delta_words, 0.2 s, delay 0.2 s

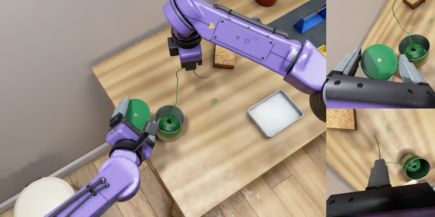R 70 732 440, 12 99 2, 11 0 -99, 0. L -62 743 304, 10 51 85, 67 59 -44, 83. Camera 892, 0 92 40, 100 0 0

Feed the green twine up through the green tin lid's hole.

R right 1 up 30 near 13 tipaway 0 open 1 L right 40 up 1 near 66 tipaway 11 cw 13 tipleft 21 close 10
